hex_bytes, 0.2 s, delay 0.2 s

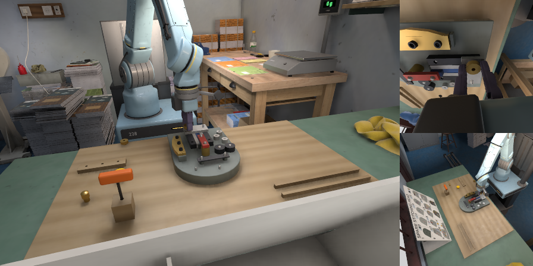R -43 273 605, 0 100 0, -42 0 91, 24. Camera 349, -2 44 90, 100 4 0

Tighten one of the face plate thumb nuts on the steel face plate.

83D80A8017FB7FED3CFFF
